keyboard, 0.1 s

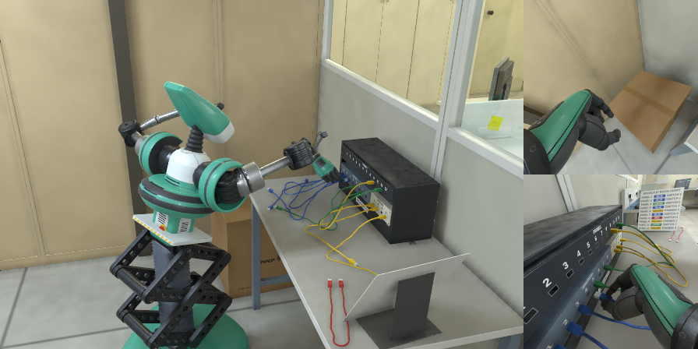R 345 898 1949, 64 75 15, 28 -4 -96, 1, tips 18 35 124, 16 57 126, 6 45 63, -10 43 56, -22 42 51. L -223 814 2257, 22 98 -2, -10 0 -99, 14, tips 15 -27 124, 15 -68 126, 6 -43 74, -10 -40 66, -21 -39 59. Base. Camera 1776, 0 41 91, 100 0 0

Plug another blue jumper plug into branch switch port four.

R> d3 f4 w1 x1
